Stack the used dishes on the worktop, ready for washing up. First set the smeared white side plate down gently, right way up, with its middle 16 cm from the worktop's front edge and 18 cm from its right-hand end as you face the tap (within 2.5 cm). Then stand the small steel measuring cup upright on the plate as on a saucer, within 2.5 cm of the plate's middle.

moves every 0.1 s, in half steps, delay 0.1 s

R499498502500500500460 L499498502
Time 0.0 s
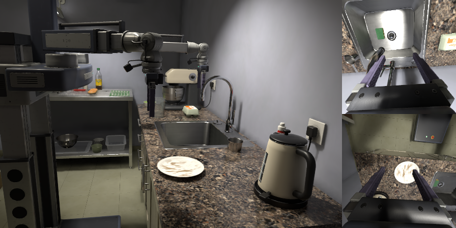C514 R481556470500600500482500598080e460493482 L546556646500600500482500598080e522493641

R499498504502502499460 L492498506501498498500
R498498506505504497460 L479498515502496499500
R497498512507508496460 L457498531504490495500
R494496519512510495460 L438498548506484493500
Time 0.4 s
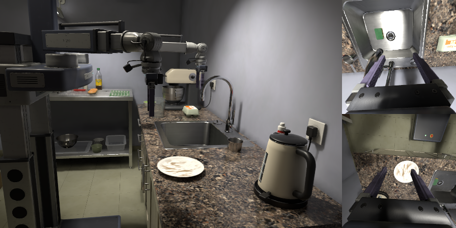C514 R482556471501600502484498599064e459493482 L544556648501600501480499598080e519493642

R495494526519514493460 L420496560507482492500
R496492528521518492466 L414496564509480490500
R498490529522518490500 L412496566509480490500
R498488527522518490500 L411494568509480490500
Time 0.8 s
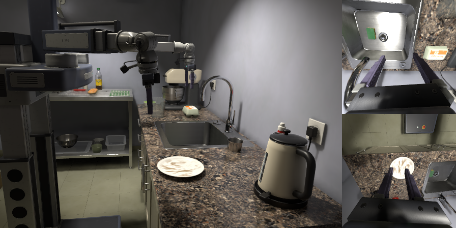C514 R481555477509598517496484599023e454493480 L525556662508599508465495594080e496493650

R499486525524520490500 L413494568509480490500
R501482525523520492500 L411494568509478490500
R501480523523518492500 L411494568509478490500
R504478522524518490500 L412494566507480492500
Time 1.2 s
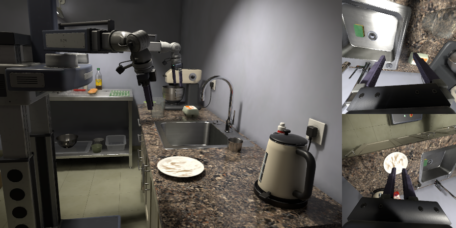C514 R481552481517594529507469595016e451493478 L508555675513598515452493587080e480493656

R505476518522520490500 L412494566509482492500
R508474517522520490500 L411492568509480492500
R506472514524518490500 L409490567509480490500
R507470512524518490500 L410490565509480490500
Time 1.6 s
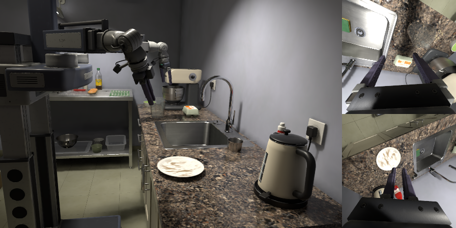C514 R482547485530585543518451585016e444493475 L487553691517596523438492578080e455493664

R508470509521518492500 L412490564509480492500
R508468507521520492500 L412490566509480492500
R509466505522520490500 L410490565509482492500
R510464503524518490500 L408490565509482492500
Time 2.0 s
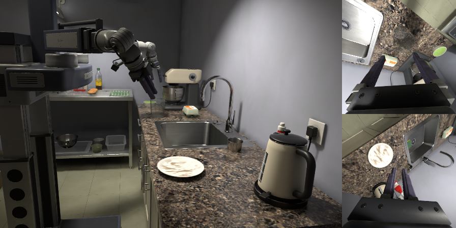C514 R484541487542575551526437573016e439493472 L468552704519593531427492568080e436493669

R508462500524518490500 L410490563509482492500
R509462497524520490500 L410488563509480492500
R508462494522520490500 L409488563509480492500
R509460490522518490500 L409488563509482492500
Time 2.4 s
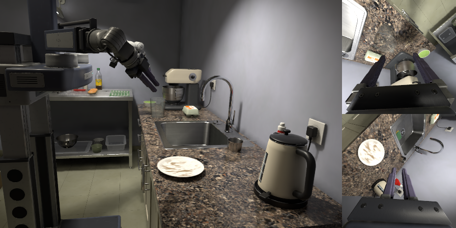C514 R486534486553565555530425559016e436493470 L451550716520590538419494559080e424493673

R510458488524518490500 L409488563509482492500
R508458486524518490500 L407488562509480492500
R507458483522520490500 L407488562509480492500
R506458481522520490500 L409488561509482492500
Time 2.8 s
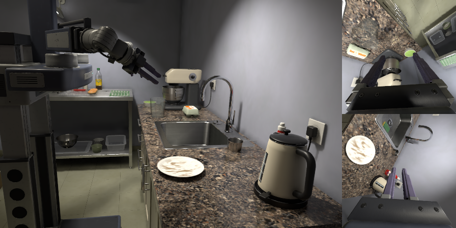C514 R487525483566550557531414540016e430493467 L429547731520586547411497545080e404493680

R506460479521518492500 L410488559508482494500
R506462479519516493500 L415488554506484493500
R504470480516512494500 L431490544506486493500
R501480488510508495500 L452492530505490497500
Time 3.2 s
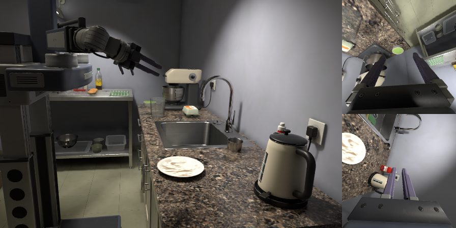C514 R488517479575538555530408523016e427493465 L411545742520583553406500535080e391493686

R502488494505504497500 L474494517502494499500
R502494499502502499500
L499498502
hold
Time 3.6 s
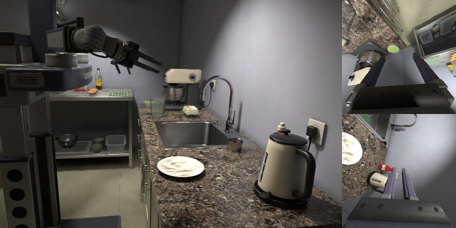C514 R488516478576536554529407521016e426493464 L408545744519582554405500532080e388493687

hold
R500502500 L500500500
R500506500e500506500 L500506500e501506498
R502514501e500514500 L502512501e501514498
R502520501e500522500 L502520501e501522498
R502526499e500528500 L502526501e501528498
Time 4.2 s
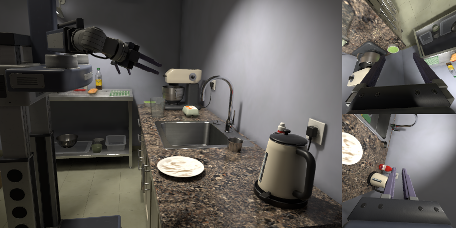C514 R488518478576536554529407521016e426496464 L408547744519582554405500532080e388496687

R500534500e500536500 L500534500e501536498
R500542500e500542500 L501540498e501542498
R502548501e500544500 L500546500e502544501
R502552501e502546501 L502552501e503546505
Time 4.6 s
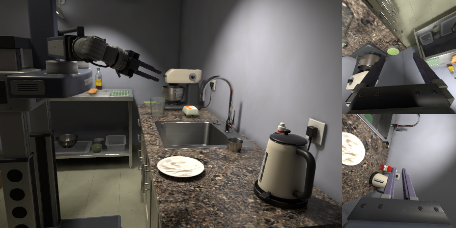C514 R488524478576536554529407521016e426502464 L408553744519582554405500532080e388502687

R502558501e501546502 L502558501e504546507
R500556500e502546501 L502556501502500501500e503546505
R500552500e500546500 L500554500e501546502
R500548500e500544500 L500550500e500544500
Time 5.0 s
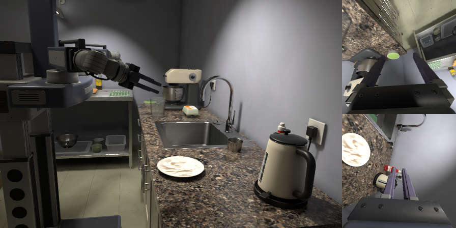C514 R488537478576538553531407522016e426514464 L408565744518583553405500532080e389514687

R502550501e500546500 L500552500e500546500
R502548501e500544500 L502550501e500544500
R502548501e500544500 L502550501e500544500
R501550498e500546500 L500552500e500546500
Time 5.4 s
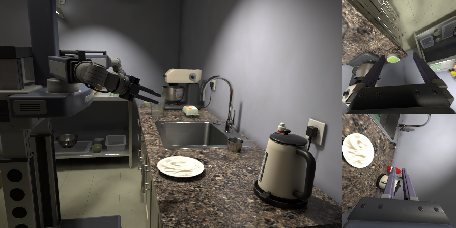C514 R488546478576537554530407522016e426524465 L408575744518583553405500532080e389524687

R501550498e500546500 L500552500e499546502
R500550500e500546500 L500552500e499546502
R502550501e499546502 L502552501e499546502
R502552501e502546501 L502554501e501546502
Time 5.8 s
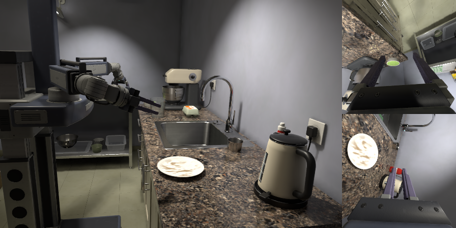C514 R488556478576537554530407522016e426534464 L408585744518583553405500532080e389534687

R502550501e500544500 L502552501e501544502
R500552500e499546502 L500554500e499546502
R500548500e500546500 L500550500e498546499
R500548500e500546500 L500552500e500546500
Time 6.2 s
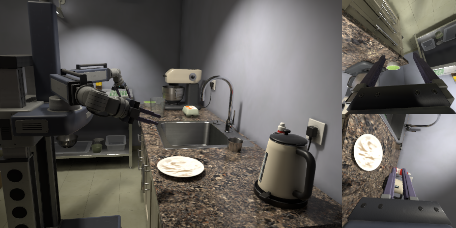C514 R488565478576538553531407522016e426542464 L408594744518583553405500532080e389542688

R502550501e500544500 L501552498e500544500
R502550501e500546500 L502552501e500546500
R500550500e500546500 L502552501e500546500
R500550500e500546500 L500552500e500546500
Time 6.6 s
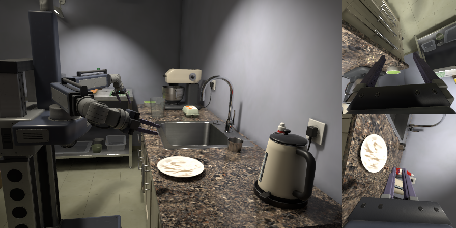C514 R488575478576537554530407522016e426552464 L408604744518583553405500532080e389552687

R500550500e500544500 L500552500e499544502
R502550501e500546500 L500552500e499546502
R502550501e500546500 L502552501e499546502
R502550501e500544500 L502552501e500544500
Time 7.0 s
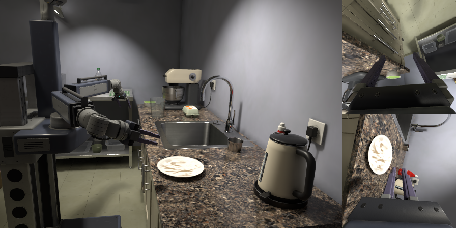C514 R488585478576537553530407522016e426562464 L408614744518583553405500532080e389562687

R500550500e500546500 L502552501e500546500
R500550500e500544500 L500552500e500544500
R500550500e500546500 L500552500e500546500
R500550500e500544500 L500552500e500544500
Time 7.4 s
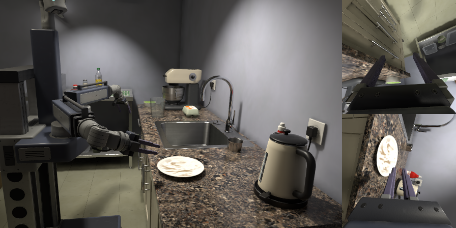C514 R488597478576537553530407522016e426574465 L408625744518583553405500532080e389574687

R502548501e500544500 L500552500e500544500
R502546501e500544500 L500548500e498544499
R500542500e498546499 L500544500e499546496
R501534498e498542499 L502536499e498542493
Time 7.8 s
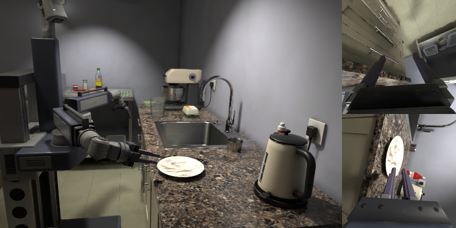C514 R488606478576537554530407521016e426584464 L408635744518583553405500532080e388584687

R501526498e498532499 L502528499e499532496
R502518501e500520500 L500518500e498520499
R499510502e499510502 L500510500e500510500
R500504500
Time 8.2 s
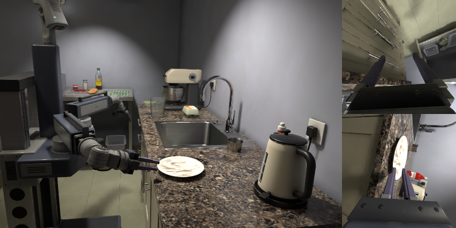C514 R488611478576536554529407521016e426589464 L408640744518582554405500532080e388589686

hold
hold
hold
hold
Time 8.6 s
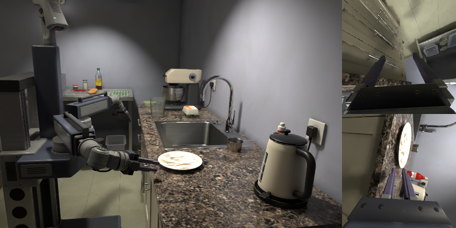C514 R488612478576536554529407521016e426589464 L408641744518582554405500532080e388589686

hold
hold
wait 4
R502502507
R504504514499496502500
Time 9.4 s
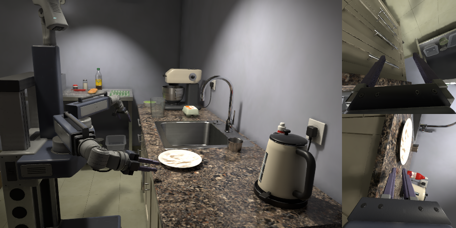C514 R488612478576536554529407521016e426589465 L408641744518582554405500532080e388589686

R509508526497494503500
R513510535496492505500
R512512543496490505500
R512514543496488505500
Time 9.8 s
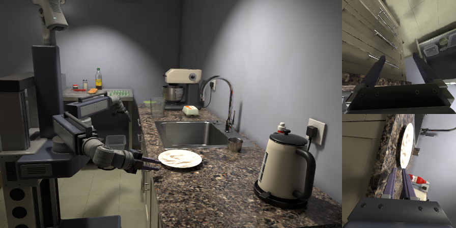C514 R490614484573539557531408524016e428589467 L408641744518582554405500532080e388589686

R512514543494488507500
R512514543494488507500
R514512544496490505500
R516510538496492505500
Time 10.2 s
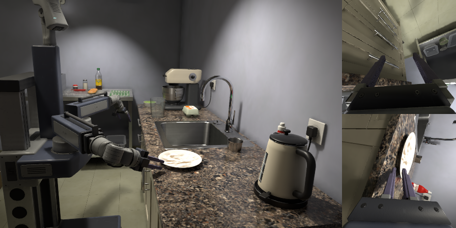C514 R493617494565544562532410530016e435589473 L408641744518582554405500532080e388589686

R516508532497494503500
R515506525
R515502519499498502500
R513500512
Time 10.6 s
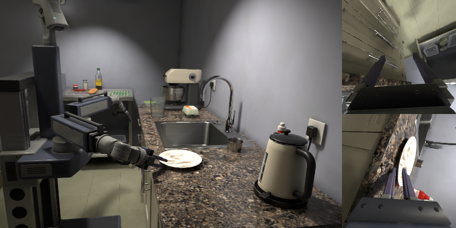C514 R496619500562547563533412533016e439589477 L408641744518582554405500532080e388589686

R510500507
R507500506
hold
hold
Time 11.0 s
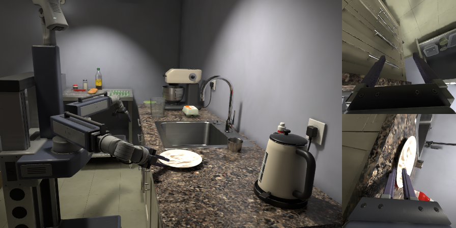C514 R498619501562547563533412533017e440589478 L408641744518582554405500532080e388589686

R500498500500500500483
hold
hold
hold
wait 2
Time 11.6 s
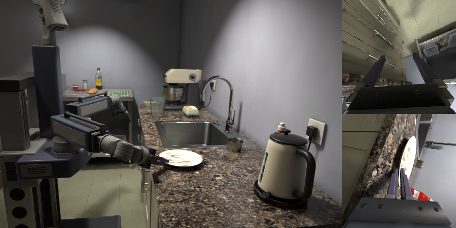C514 R498619501562547563533412533004e440589478 L408641744518582554405500532080e388589686

hold
R500494500501500498500
R502488501504500495500
R502480501506502493500
R501472498509500490500
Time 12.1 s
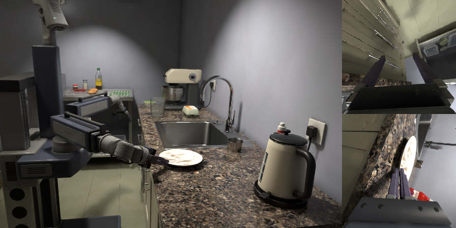C514 R498618501563545563532411532003e439589478 L408641744518582554405500532080e388589686

R498468499512500489500
R499468498512500489500
R500474500509500492500
R500482500506500493500
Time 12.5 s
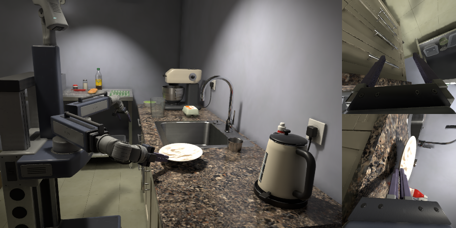C514 R498613501565538566527407526003e438589477 L408641744518582554405500532080e388589686

R500488500
R500492500503500497500
hold
hold
R503494488503502497500
